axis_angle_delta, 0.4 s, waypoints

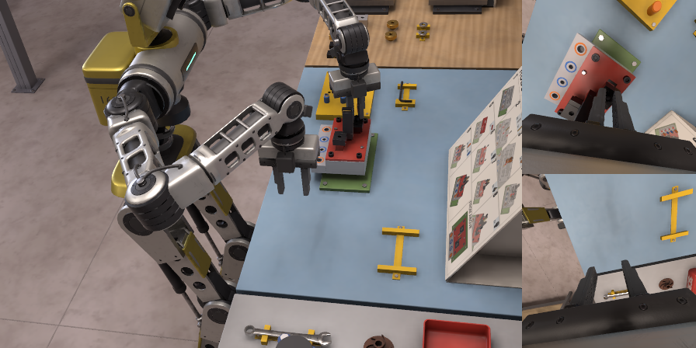R 395 -280 1079, 0 0 -100, 100 1 0, 40. L 475 76 1003, 0 1 -100, 92 38 0, 12. Base. Camera 670 -1291 2017, -24 72 -65, 97 22 -12

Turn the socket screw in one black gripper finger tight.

right position: 0.0 0.0 0.0
left position: 0.5 0.0 0.0; rotation: 0.00 0.00 -1.00 51.8; gripper: 0.0
base: 0.0 0.0 0.0
